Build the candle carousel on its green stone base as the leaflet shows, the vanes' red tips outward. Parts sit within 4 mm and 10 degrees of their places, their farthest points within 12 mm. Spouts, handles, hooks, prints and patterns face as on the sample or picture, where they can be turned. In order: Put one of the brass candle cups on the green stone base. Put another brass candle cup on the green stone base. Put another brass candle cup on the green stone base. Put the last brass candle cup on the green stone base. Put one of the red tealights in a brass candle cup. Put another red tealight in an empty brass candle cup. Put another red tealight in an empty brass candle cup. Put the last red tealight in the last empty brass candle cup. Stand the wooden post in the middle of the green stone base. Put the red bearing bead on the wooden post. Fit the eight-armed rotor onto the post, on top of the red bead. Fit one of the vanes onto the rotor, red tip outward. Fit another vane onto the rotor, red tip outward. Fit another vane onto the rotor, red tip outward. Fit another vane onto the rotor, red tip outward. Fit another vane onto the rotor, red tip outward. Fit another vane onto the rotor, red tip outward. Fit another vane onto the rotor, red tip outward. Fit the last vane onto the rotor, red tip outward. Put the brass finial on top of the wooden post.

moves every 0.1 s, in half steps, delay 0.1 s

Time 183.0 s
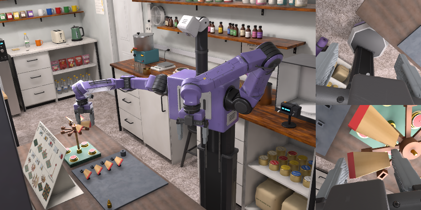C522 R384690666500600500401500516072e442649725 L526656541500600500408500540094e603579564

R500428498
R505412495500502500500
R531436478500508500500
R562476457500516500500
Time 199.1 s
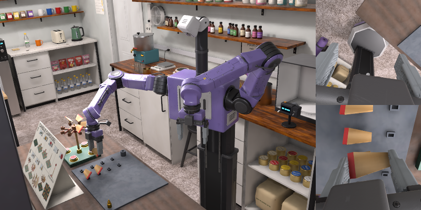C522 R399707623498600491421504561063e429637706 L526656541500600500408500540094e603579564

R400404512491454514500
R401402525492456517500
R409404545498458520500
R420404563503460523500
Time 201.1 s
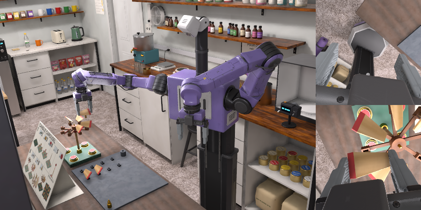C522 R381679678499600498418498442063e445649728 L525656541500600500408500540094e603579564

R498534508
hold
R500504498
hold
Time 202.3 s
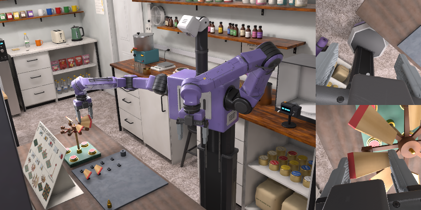C522 R380689680500600501420500441063e446651729 L526656541500600500408500540094e603579564

hold
hold
hold
R498514500
R498520500
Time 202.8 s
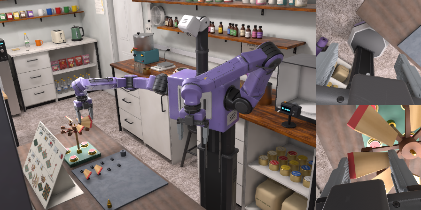C522 R381690680500600501419500441063e446651729 L526656541500600500408500540094e603579564

R498524500
R498524500
R496522499
hold
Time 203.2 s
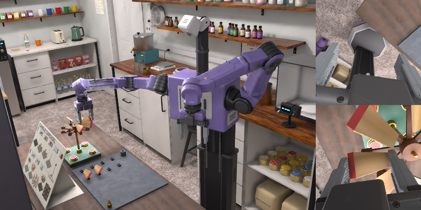C522 R381691680499600501420500441063e446651729 L526656541500600500408500540094e603578564

R494514499
R494508499498502498500
R496500497
R496494497
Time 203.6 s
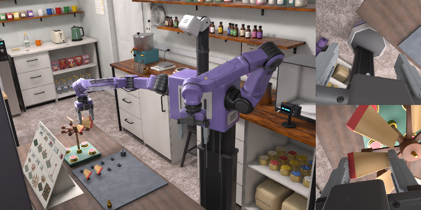C522 R381691680500600501419500441063e446651729 L526656541500600500408500540094e603579564

R498494498498502502500
hold
hold
hold
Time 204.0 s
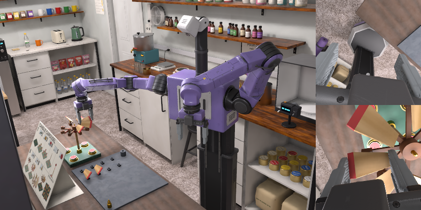C522 R381691679499600500419499442063e447651729 L525656541500600500408500540094e603579564

hold
hold
R500500500500500500510
R500500500500500500509
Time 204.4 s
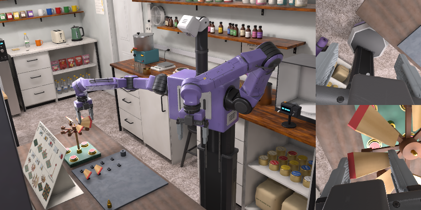C522 R381691679499600500419499442064e447651730 L526656541500600500408500540094e603579564

hold
hold
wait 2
R500480500
R500458500
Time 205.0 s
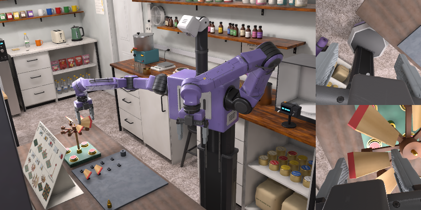C522 R381691679499600500419499442072e447651730 L526656541500600500408500540094e603579564

R500430500
R503414495
R512426470500492498500
R522450441500484498500
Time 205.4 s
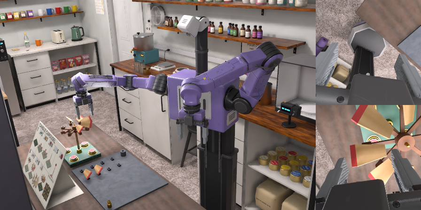C522 R381679679499600499419499442072e445648728 L526656541500600500408500540094e603579564

R528486422500472500500
R531510417502462500500
R531524419500454500500
R530528422500452500500
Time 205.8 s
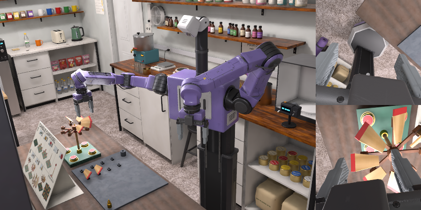C522 R385676668499600500427500431072e442646725 L526656541500600500408500540094e603579564

R530530422500450500500
R530530422500450500500
R530530420500450500500
R530528420498452500500
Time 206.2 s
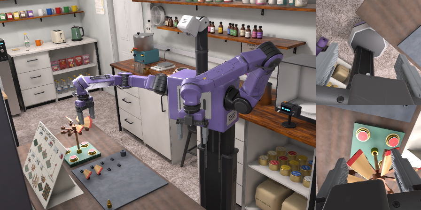C522 R390682654500600500453500412072e437642720 L526656541500600500408500540094e603579564

R530530422498452500500
R530530422498452500500
R528532424500452500500
R528536424500452500500
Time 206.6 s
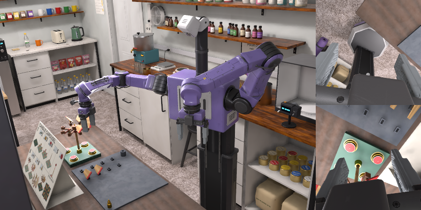C522 R395687641500600500479500402072e433639714 L526656541500600500408500540094e603579564

R527540426500452500500
R529546428498452500500
R526550434498452500500
R525558440498452500500
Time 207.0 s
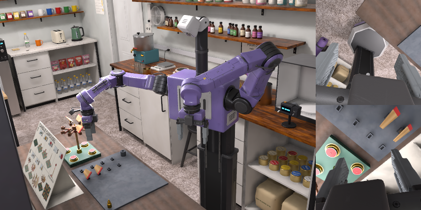C522 R400694628500600500507500400072e429635705 L526656541500600500408500540094e603579564

R521564445500450500500
R518570451500452500500
R515576458500452500500
R513580468498452500500
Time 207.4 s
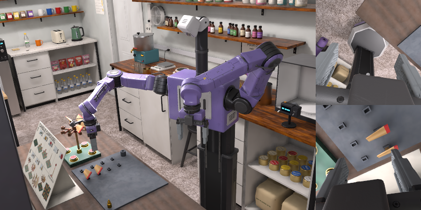C522 R403704619500600501535501406072e426635697 L526656541500600500408500540094e603579564

R509582477498458500500
R505580487498466500500
R502568492498478500500
R500552498
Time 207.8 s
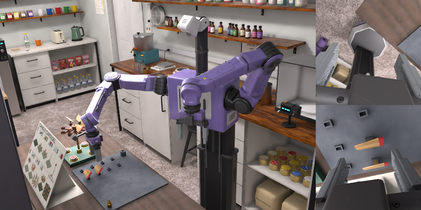C522 R405716615501600501554500416072e425636692 L526656541500600500408500540094e603579564

R500532500
hold
R500504500500500502500
hold
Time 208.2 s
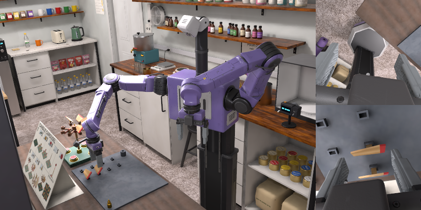C522 R404723615501600500558500419072e424638690 L526656541500600500408500540094e603579564

hold
hold
R500512500
R500526500e497514493
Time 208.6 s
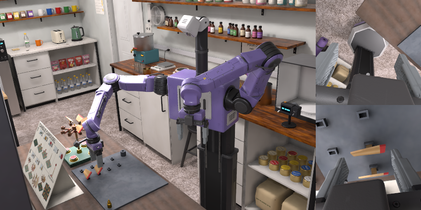C522 R404723615500600500558500419072e424638690 L526656541500600500408500540094e603579564

R500538500
R500542500
R500540500
R500534500
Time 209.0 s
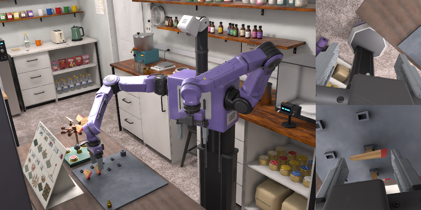C522 R404729615500600500558500419072e424640689 L526656541500600500408500540094e603579564

R500522498
hold
hold
hold
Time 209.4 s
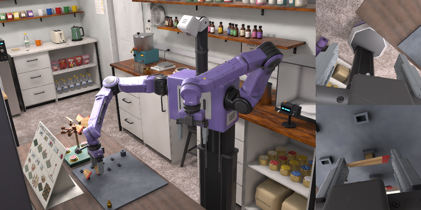C522 R404733614500600500558500419072e424641687 L526656541500600500408500540094e603579564

hold
R500498502500500500480
hold
hold
R500500500
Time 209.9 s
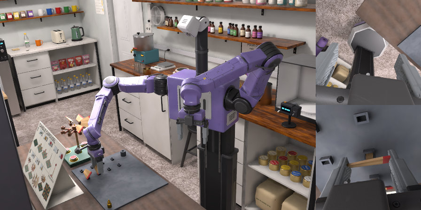C522 R404733615500600500558500419063e424641688 L526656541500600500408500540094e603579564

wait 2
R500484500
R500466500
R500440500500504500500
R500422502500508500500
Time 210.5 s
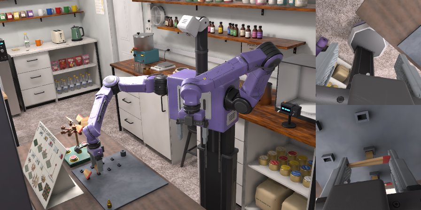C522 R404730615500600500558500419063e424640688 L525656541500600500408500540094e603579564

R497412505500522500500
R493412507500534498500
R490416510502544498500
R487420512502548498500
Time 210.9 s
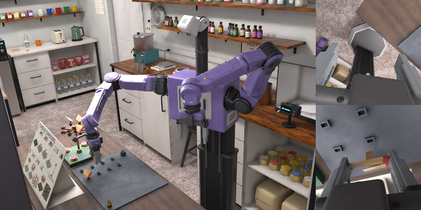C522 R403714616500600500544500410063e425636693 L526656541500600500408500540094e603579564

R485424515500550500500e507488524
R482428519500550500500e507492524
R479430522500548500500e507494524
R476432526500548500500e508490522
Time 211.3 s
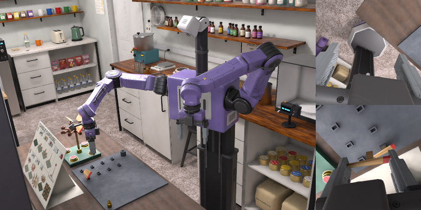C522 R400702619500600500516500401063e426634698 L526656541500600500408500540094e603579564

R472434529500548500500e508492522
R469438532502550500500e508496522
R465440534502550500500
R464444538500548500500
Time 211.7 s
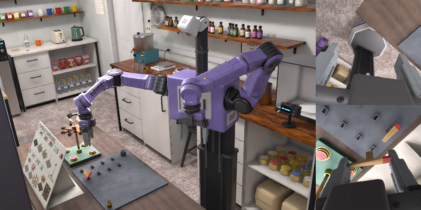C522 R396692623500600500492500400063e427633701 L526656541500600500408500540094e603579564

R459448541500548500500
R458452545500548500500
R456456546500548500500
R454460548500550500500
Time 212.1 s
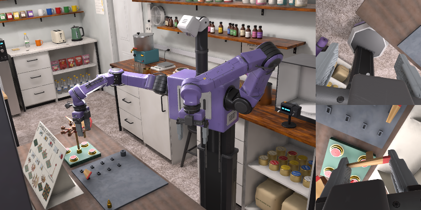C522 R389682631500600499461499408063e429633705 L526656541500600500408500540094e603579564

R452464547500550500500
R451468549502548500500
R451470551502548500500
R450474553500548502500
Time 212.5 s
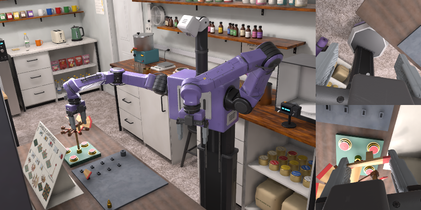C522 R380677639500600500436500423063e430632706 L526656541500600500408500540094e603579564

R448478553500550502500
R448480555500550502500
R446480552500548500500
R448482555500548500500
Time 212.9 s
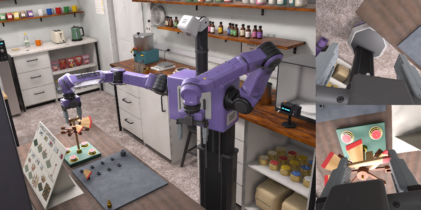C522 R372673648499600499417499444063e430632708 L526656541500600500408500540094e603579564

R446484552500548500500
R448486555500550500500
R446488554500550500500
R448492555500548500500
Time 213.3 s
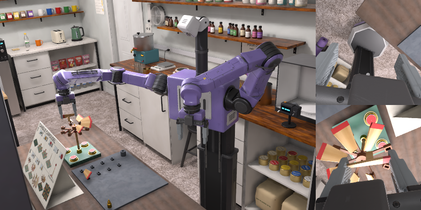C522 R363671657500600499405499470063e430631706 L526656541500600500408500540094e603579564

R446498554502548502500
R446506554502548502500
R448520553500548502500
R453534550500546502500
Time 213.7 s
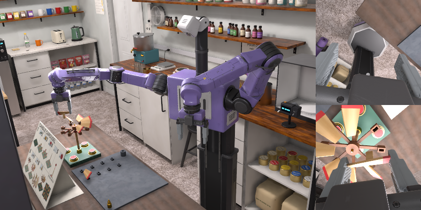C522 R354671666499600499400499497063e429629703 L526656541500600500408500540094e603579564

R464550538500538502500
R476562526500526500500
R487560514
R495548505
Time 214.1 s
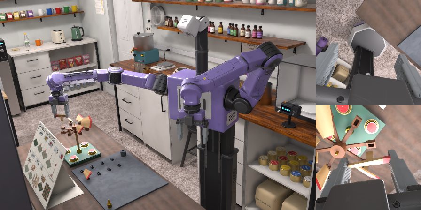C522 R349681671499600499401499515063e428631702 L525656541500600500408500540094e603579564

R500530502
hold
hold
R500500500
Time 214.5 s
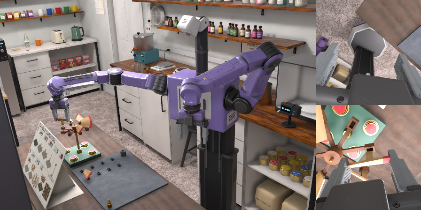C522 R349684672499600499401499516063e428632702 L526656541500600500408500540094e603579564

hold
hold
R500508500504502501500
R500516500
R500522500504504501500
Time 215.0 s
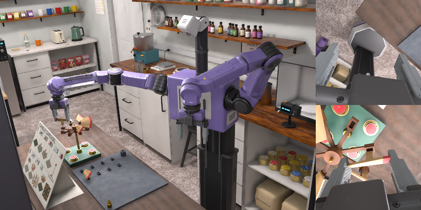C522 R349685672499600500401499516063e428632702 L526656541500600500408500540094e603579564

R500522500502502500500
R498522500
R500520500
R500514500
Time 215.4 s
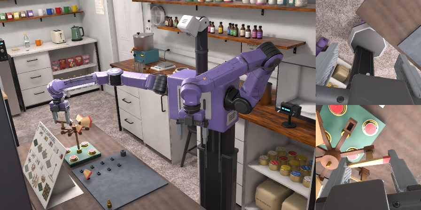C522 R348689672499600502401498517063e428632701 L526656541500600500408500540094e603579564

hold
hold
R502506500
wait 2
R502512500
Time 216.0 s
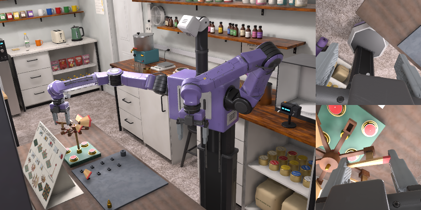C522 R348690672498600501401498517063e428632701 L526656541500600500408500540094e603579564

R502520500
R502526500
R502526502
R502522502
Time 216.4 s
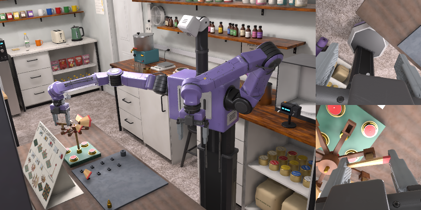C522 R348691671498600501402497517063e427633701 L526656541500600500408500540094e603578564

R502520502
R502514502501500496500
R500508502499500494500
R500500500e494506491
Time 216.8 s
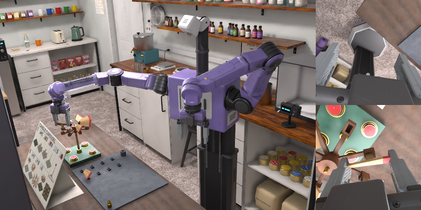C522 R348691671498600501402498517063e427633701 L526656541500600500408500540094e603579564

R500494500499498494500
hold
hold
hold
